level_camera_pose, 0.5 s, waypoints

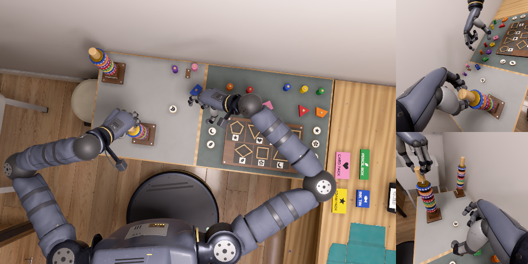R 6 1204 153, -36 87 -35, -69 0 72, 45, tips 14 5 121, 15 89 123, 7 43 74, -10 40 66, -21 39 59. L -221 1146 96, 0 100 0, -64 0 -76, 20, tips 14 -28 124, 23 -62 125, 6 -63 125, -10 -43 56, -22 -42 51. Base. Camera 1458, 0 100 7, 100 0 0
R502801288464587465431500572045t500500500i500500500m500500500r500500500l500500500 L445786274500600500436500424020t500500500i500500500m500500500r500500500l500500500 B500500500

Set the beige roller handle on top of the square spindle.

L445789274500600500436500424005t502476492i498513495m500512495
